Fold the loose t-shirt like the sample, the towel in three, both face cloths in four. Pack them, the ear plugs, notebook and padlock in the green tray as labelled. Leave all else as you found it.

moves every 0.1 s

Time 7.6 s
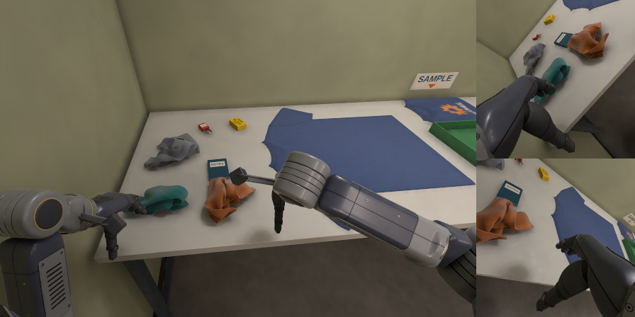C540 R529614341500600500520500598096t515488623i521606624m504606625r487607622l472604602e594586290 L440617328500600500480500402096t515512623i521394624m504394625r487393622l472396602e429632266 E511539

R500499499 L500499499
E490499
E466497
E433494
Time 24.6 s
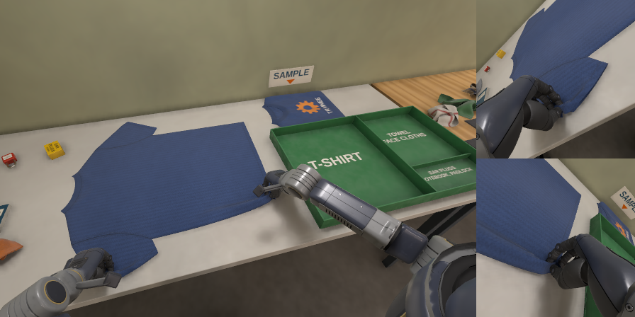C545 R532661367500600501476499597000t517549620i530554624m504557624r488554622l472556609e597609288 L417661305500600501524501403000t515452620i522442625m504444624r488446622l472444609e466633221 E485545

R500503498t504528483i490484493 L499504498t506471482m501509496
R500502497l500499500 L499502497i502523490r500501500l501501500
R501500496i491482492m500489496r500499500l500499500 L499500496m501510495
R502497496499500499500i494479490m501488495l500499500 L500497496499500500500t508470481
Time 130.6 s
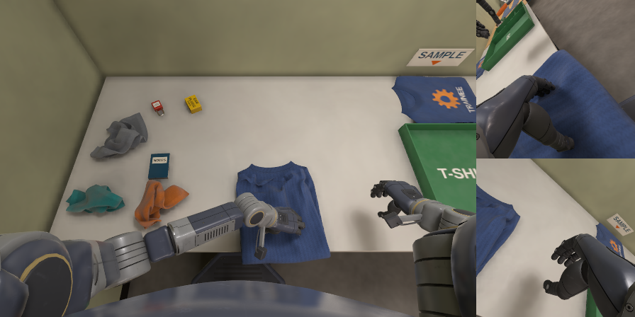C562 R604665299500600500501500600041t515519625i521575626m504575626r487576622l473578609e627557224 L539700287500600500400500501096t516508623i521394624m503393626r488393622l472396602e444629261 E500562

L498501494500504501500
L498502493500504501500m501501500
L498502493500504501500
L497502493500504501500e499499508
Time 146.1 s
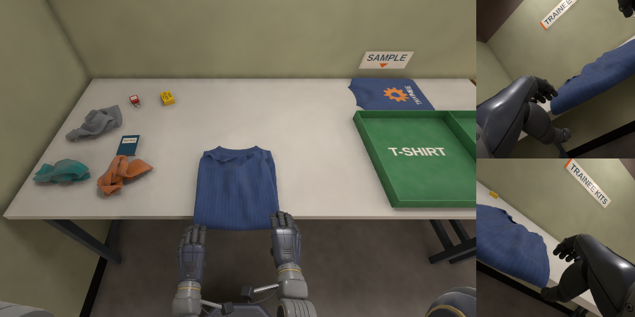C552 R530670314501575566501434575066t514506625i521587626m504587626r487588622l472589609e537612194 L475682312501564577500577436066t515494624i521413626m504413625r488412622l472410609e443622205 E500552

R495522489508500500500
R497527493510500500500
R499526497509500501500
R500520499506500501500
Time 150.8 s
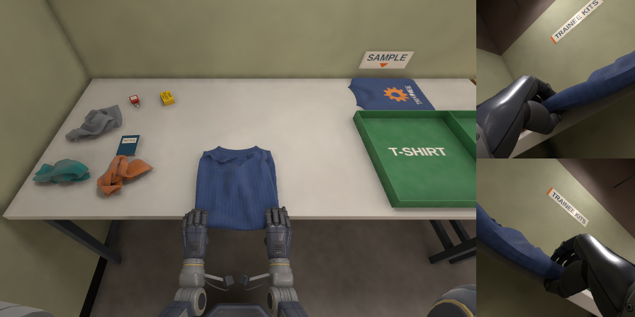C552 R529682330501547588500412547033t515522625i521570626m504570626r487571622l473591609e545629220 L475682330501547588499588453005t517455619i521436624m504434623r488432622l472431609e445631224 E500552

Rt500505500r500495500 L500498498t500493498i500509498r500506500l500505500
R500498498t500505500i500494500m500494500r500495500 L500498498t501489496i499512497m500506499l500504500
R501498498t500505500r500496500 L500498498r500504500l500503500
R501498498t500505500i500494500m500495500r500494500 L500498498t501487495i499514496m500506499l500503500
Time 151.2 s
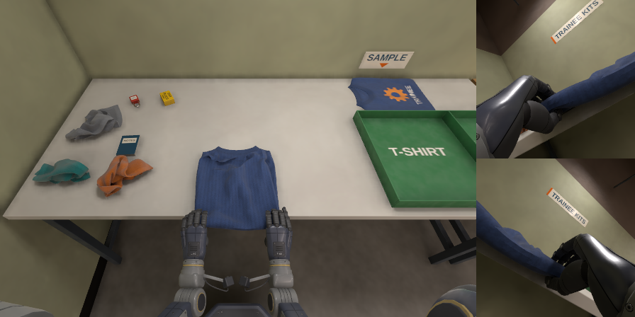C552 R529681329501547588500412547021t516528625i521564626m504564626r487565622l473591609e545629219 L475681330501547588499588453004t517455619i520436625m504437624r488437622l472436609e445630223 E500552

R500498498t499505499 L499498498t501486494i500515495m500507498r500503499l500503500
R500498498t499505499i500494499m500494499r500494500 L499498498r500503499
R500498498t500505500 L500498497t501485493i500516495m501507498r500503499l500502500
R500498498i500494500m500494500r500494500 Lr500503500
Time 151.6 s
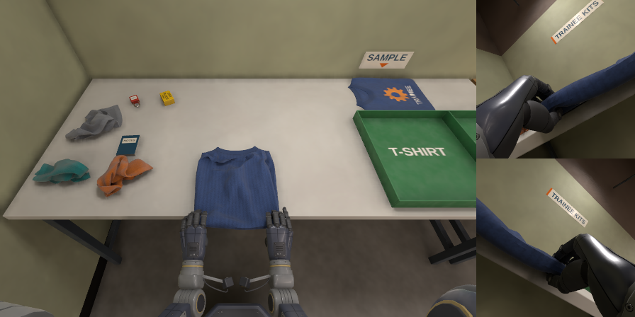C552 R529681329501547588500412547011t515533625i521558625m504558625r487559622l473591609e545628218 L475681329501547588499588453003t518455620i521436625m504438625r488440622l472439609e445630222 E500552

R500498498t500504500m500495500r500494500 L500499498i500517495m500507498
Rt500505500i500494500m500494500r500494499 L500499498t501484492m500508497r500503500l500501500
Rt500506499i500492499m500493499r500493499 Li499518494l500502500
R500500499t500507499i500492498m500493499r500494499 L500499499t500483492r500503499
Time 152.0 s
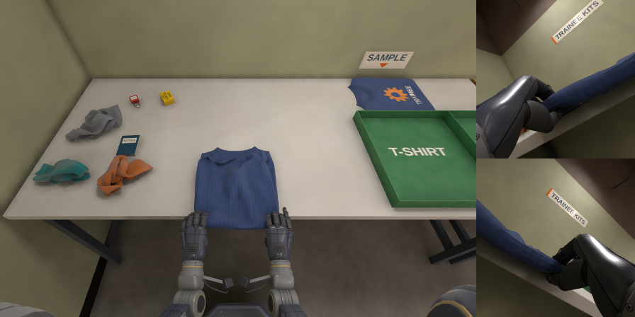C552 R529680329501547588500412547006t515533626i522554627m503554627r487552622l472591609e545628217 L475681329501547588499588453002t518455620i521437626m504439625r488441622l472441609e445630221 E500552

Rt500503499i500492498m500492499r500494500 Lm500508497
Rt501516495i499490496m501494497l500498501 Lt501482492
Rt502528490i498484494m501492495
Rt504538483i497480491m501490493 Lm501508497r500502500l500501500
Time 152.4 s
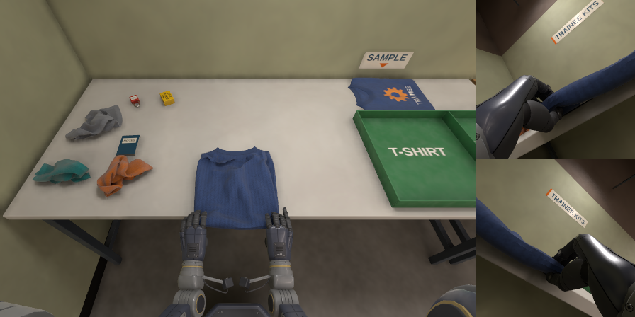C552 R529680329501547588500412547004t516534625i523553626m503552627r487549623l472589609e545628217 L475680329501547588499588453002t518455620i520437626m503439625r487442622l472441609e445630221 E500552

Rm501489494 Lt501482491i500519493r500503500
hold
Ri497479491r502494497 Lm500509496
hold
hold
Lt500481491
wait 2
Li498520493l500501500
R500500499
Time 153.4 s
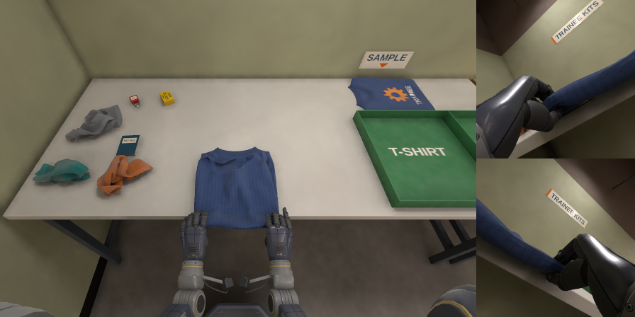C552 R529680329501547588500412547003t516534625i522552626m503552626r488548622l472589609e545628217 L475680329501547588499588453002t518455621i521436626m503439625r487443623l472443609e445630221 E500552

R500498499499500501500 L500496499i499520493
R500495499498500501500 L500492499498499500500
R500490499496500500500 L500489499496499500500
R500487498495500500500 L501487499496500500500r500503499
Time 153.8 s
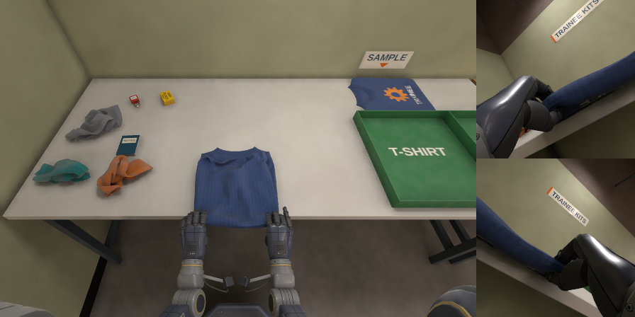C552 R529678328500550587501413550003t516534625i522552626m503552626r488547622l472589609e544627214 L475678329500550587500587450002t518455621i521437626m503439625r487443623l472443609e445629218 E500552

R500486498496500500500 L500486499496500500500
R500487498496500500500 L500486499496500500500e496495488
R501487499496501500500 L500486499496500500500
R501487499496501500500r500497498 L501487499496500500500
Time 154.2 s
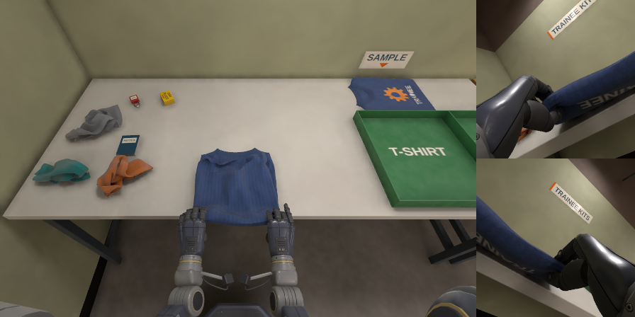C552 R529672328501556583501417556003t516534625i522552626m503552626r488547622l472588609e542624208 L475672329500556583499583444002t518455621i521437626m503440625r487444622l472443609e444626213 E500552

R500490499497500500500 L500489499497500500500
R500493498498500500500 L500492499498500500500
R501496499499500500500
hold
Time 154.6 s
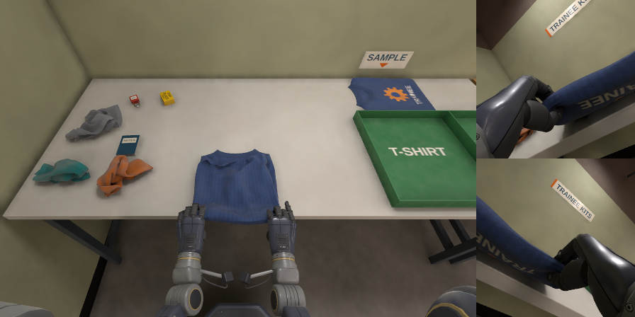C552 R529669328501559581501419559003t516534625i522552626m503552626r488546621l472588609e541622206 L475669328500559581499581441002t518455621i521437626m503440625r487444622l472443609e444625210 E500552

hold
hold
hold
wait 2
Le491500504
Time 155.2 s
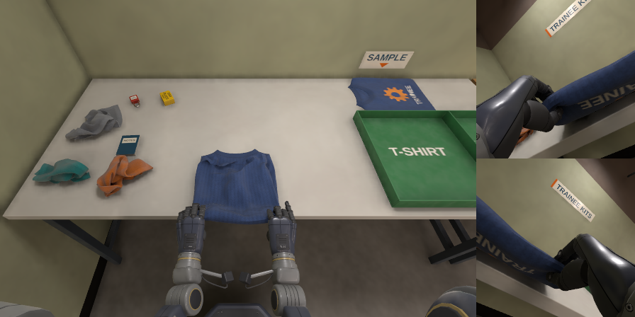C552 R529669328501559581501419559003t516534625i522552626m503552626r488546621l472588609e541622206 L475669328500558581499581442002t518455621i521437626m503440625r487444622l472443609e444625210 E500552

Le484501507
Le484501508
Le485501508
Le484501508
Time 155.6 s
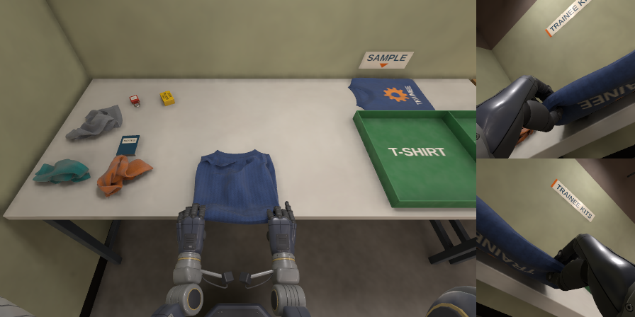C552 R529670328501559581501419559003t516534625i522552626m503552626r488546621l472588609e541622206 L475669328500559581499581441002t518455621i521437626m503440625r487444622l472443609e437626213 E500552

Le485501509
Le485501510
Le485501510
Le486500511
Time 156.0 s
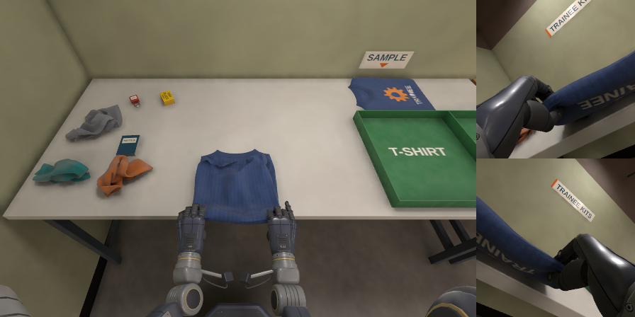C552 R529669328501559581501419559003t516534625i522552626m503552626r488546621l472588609e541622206 L475669328500558581499581442002t518455621i521437626m503440625r487444622l472443609e430626218 E500552

Le486500512
Le487500512
Le488500512
Re507501500
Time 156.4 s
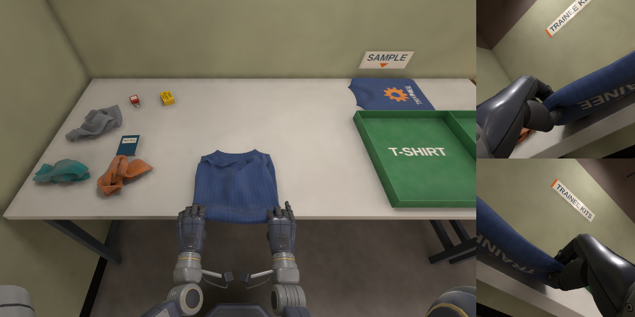C552 R529669328501559581501419559003t516534625i522552626m503552626r488546621l472588609e541622206 L475669328500558581499581442002t518455621i521437626m503440625r487444622l472443609e425626223 E500552

Re515503501
Re518504502
Re518504502
Re518504503
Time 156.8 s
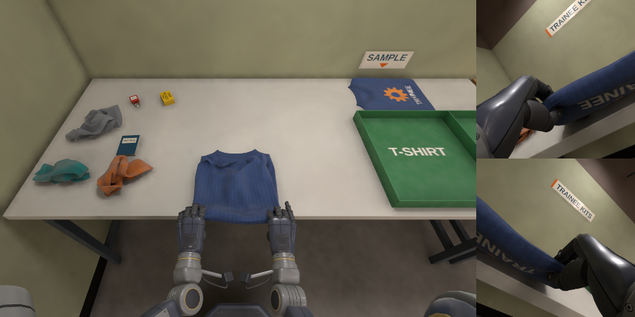C552 R529669328501559581501419559003t516534625i522552626m503552626r488546621l472588609e548623206 L475669328500558581499581442002t518455621i521437626m503440625r487444622l472443609e424626223 E500552

Re518503504
Re518503505
Re518503505
Re518503506
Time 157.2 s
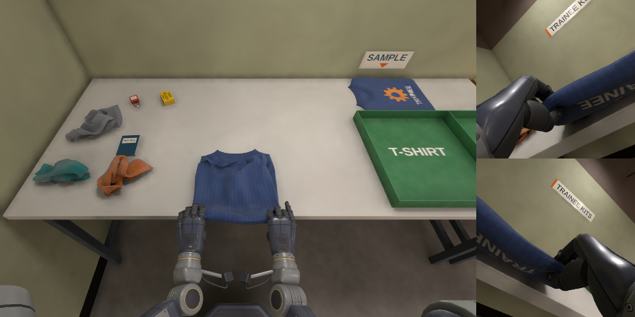C552 R529670328501559581501419559003t516534625i522552626m503552626r488546621l472588609e556625208 L475669328500558581499581442002t518455621i521437626m503440625r487444622l472443609e424626223 E500552

Re517502507
Re517502507
Re517502508
Re516502509
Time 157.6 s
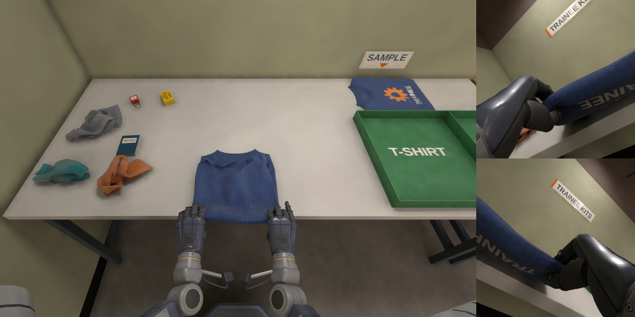C552 R529670328501559581501419559003t516534625i522552626m503552626r488546621l472588609e564626211 L475669328500559581499581441002t518455621i521437626m503440625r487444622l472443609e424626223 E500552

Re516502509
Re516501510
Re515501511
Re515501511
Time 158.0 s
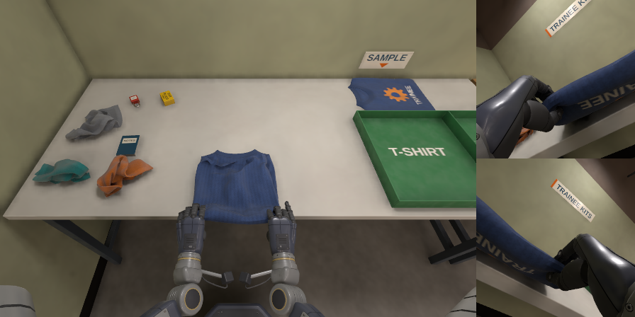C552 R529670328501559581501419559003t516534625i522552626m503552626r488546621l472588609e571626216 L475669328500559581499581441002t518455621i521437626m503440625r487444622l472443609e424626223 E500552

Re515501511
Re514500511 L500499499
R500495500498500500500 L500495499498500500500
R500489500496500500500 L500490499496500500500
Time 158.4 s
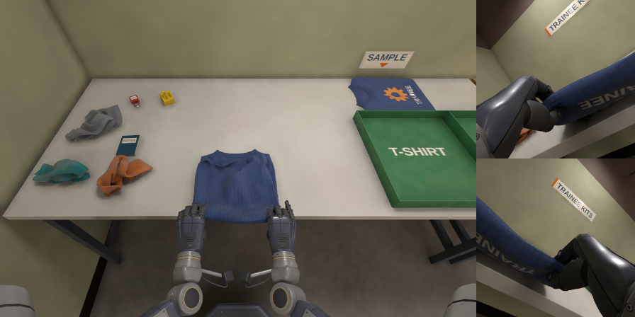C552 R529668328500561580501420561003t516534625i522552626m503552626r488546621l472588609e577626219 L475668328500560580499580440002t518455621i521437626m503440625r487444622l472443609e424625222 E500552

R500483499494500500500 L500483499494500500500
R499478499492500500500e502494488 L500478499492500500500e496494489
R500475499491500500500 L500476499491500500500t501480490
R500475499491500500500 L500476499491500500500
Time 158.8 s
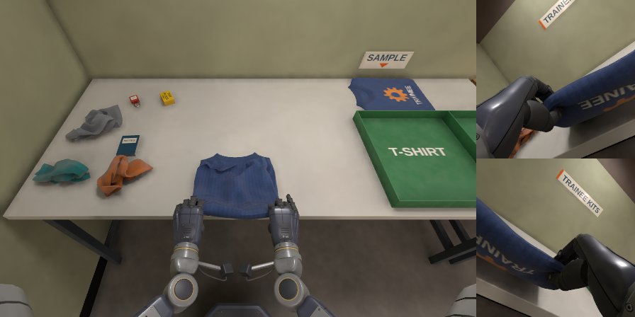C552 R529659328500570571501429570003t516534625i522552626m503551626r488546621l472588609e577624214 L475659328500570572500572430002t518455621i521437626m503440625r487444622l472443609e423623218 E500552

R500476499491500500500 L500475499491500500500
R500475499492500499500 L500475499492500500500
R500475499492500499500 L500476499492500500500
R500476498492500500500 L500476498492500500500
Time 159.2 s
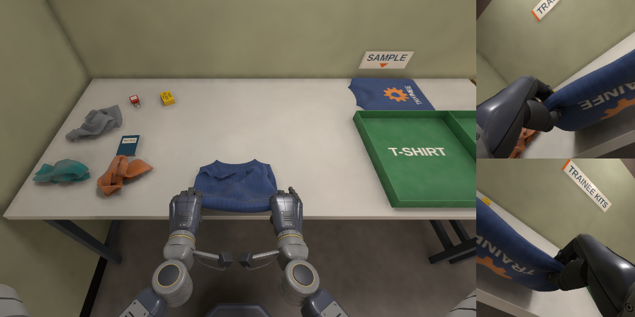C552 R529649327501579562501438579003t516534625i522552626m503551626r488546621l472588609e573623209 L475649327500579562500562421002t518455621i521437626m503440625r487444622l472443609e426622213 E500552

R500476498493500500500 L500476498493501500500
R500477497493500500500 L500477497493500500500
R500477497493500500500 L500477496493500500500
R500477496493500500500 L500476496493500500500i499520493m501509497
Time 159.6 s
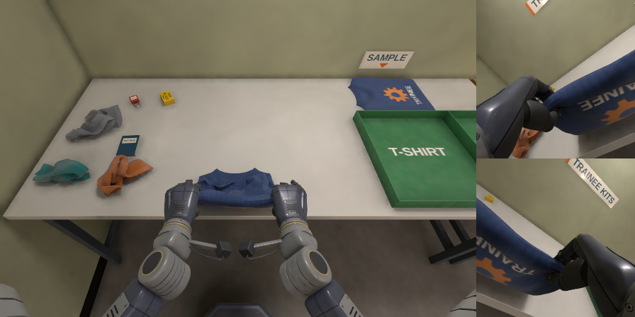C552 R529639326500585553502447585003t516534625i522552626m503551626r488546621l472588609e572624211 L475639326501585553500553415002t518455621i521437626m503440625r487444622l472443609e426623215 E500552

R501477495493500499500 L500476496493500500500
R500477495493500499500 L500477495494500500500
R500481496494500500500 L500482495495500500500t501479490i500520492l501501500
R500486496496500500500 L500486497496500500500
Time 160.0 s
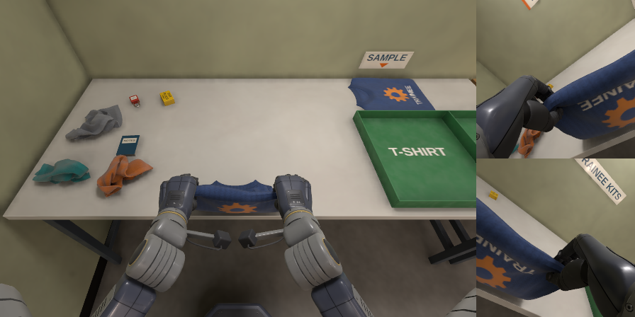C552 R529630324500589545501455589003t516534626i522552626m503551626r488546621l472588609e570627217 L475630324501589545500545411002t518456621i521437626m504441626r487445622l472444609e429626219 E500552

R500493497498500500500 L500492498i500521492
R500497499 L500497498499500501500r500502500
Lm501509496
Lt500478489
R500500499
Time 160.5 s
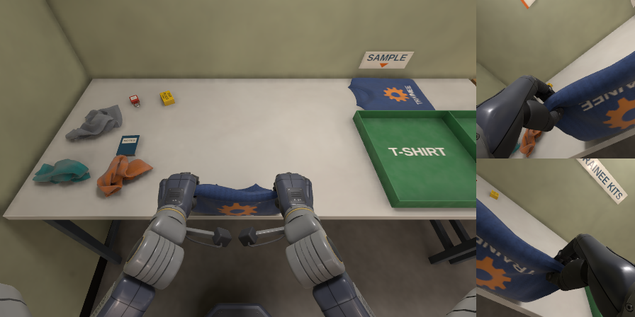C552 R529629323500590544501456590003t516534626i522552626m503551626r488546621l472588609e569628218 L475629324500590544499544410002t519456622i522438626m505441626r487445623l473444609e430627221 E500552

B498500500
B488500500
B473500500
B459500500
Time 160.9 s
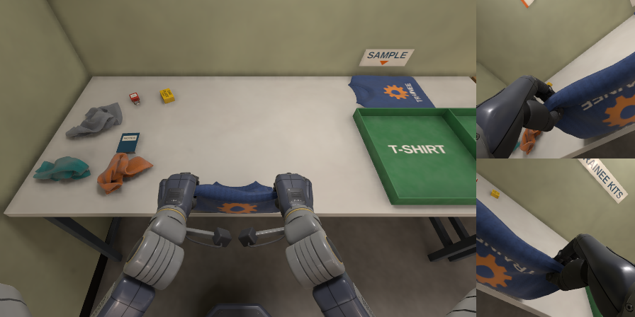C553 R529629322500590543501457590003t516534626i522552626m503551626r488546621l472588609e570628215 L475629322500590543499543410002t519456622i522438626m505441626r487445623l473444609e430627217 E500552

B451500500
B451500500
B459500500
B472500500
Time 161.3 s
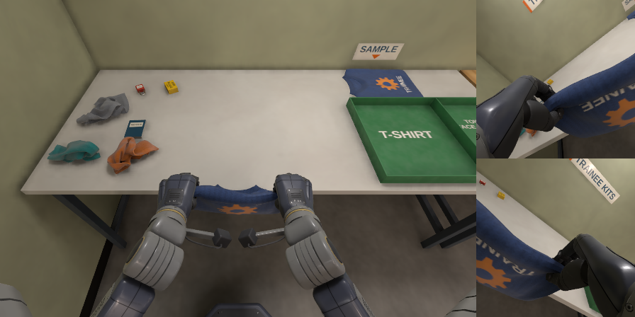C552 R529628324500589545501455589003t516534626i522552626m503551626r488546621l472588609e570628221 L475628324500589545499545411002t519456622i522438626m505441626r487445623l473444609e430627223 E500552

hold
hold
hold
hold
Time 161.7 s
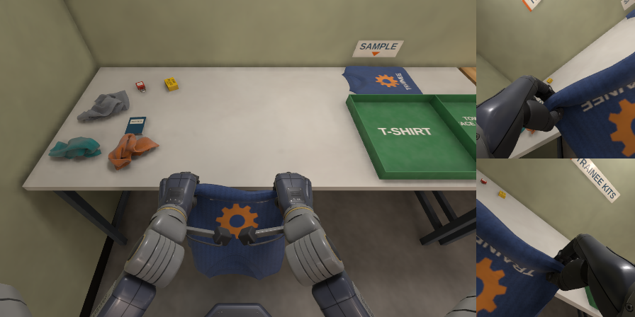C552 R529629323500590544501456590003t516534626i522552626m503551626r488546621l472588609e569628218 L475629324500590544499544410002t519456622i522438626m505441626r487445623l473444609e431627220 E500552

hold
hold
hold
hold
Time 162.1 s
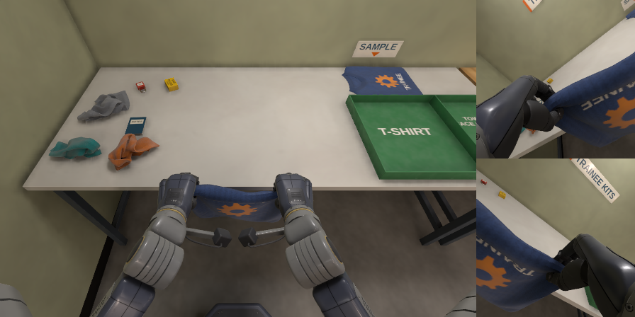C552 R529629323500590544501456590003t516534626i522552626m503551626r488546621l472588609e570628219 L475629324500590544499544410002t519456622i522438626m505441626r487445623l473444609e430627221 E500552

hold
hold
hold
hold
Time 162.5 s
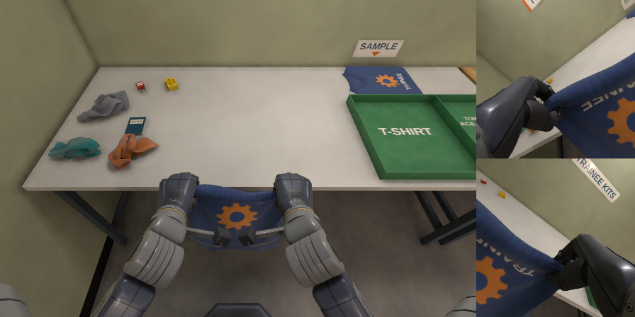C552 R529629323500590544501456590003t516534626i522552626m503551626r488546621l472588609e569628218 L475629324500590544499544410002t519456622i522438626m505441626r487445623l473444609e430627220 E500552

hold
hold
hold
hold
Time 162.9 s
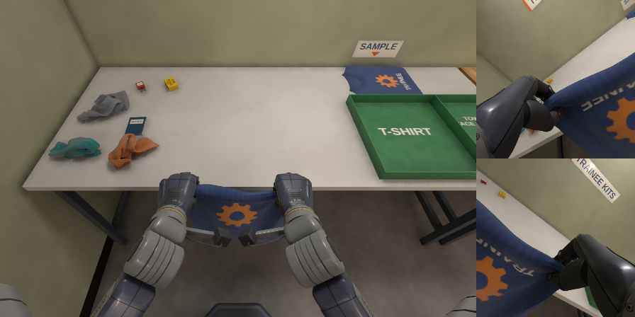C552 R529629323500590544501456590003t516534626i522552626m503551626r488546621l472588609e569628218 L475629324500590544499544410002t519456622i522438626m505441626r487445623l473444609e430627221 E500552

hold
hold
hold
hold
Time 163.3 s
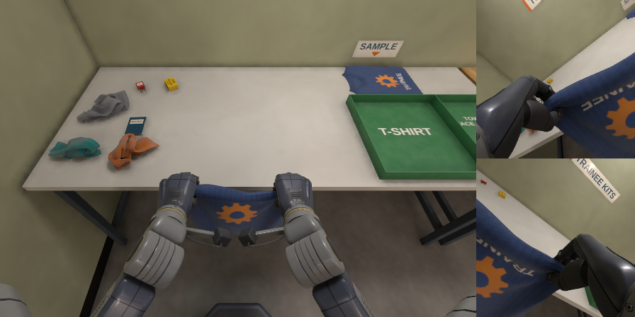C552 R529629323500590544501456590003t516534626i522552626m503551626r488546621l472588609e569628218 L475629324500590544499544410002t519456622i522438626m505441626r487445623l473444609e430627221 E500552

hold
hold
hold
hold
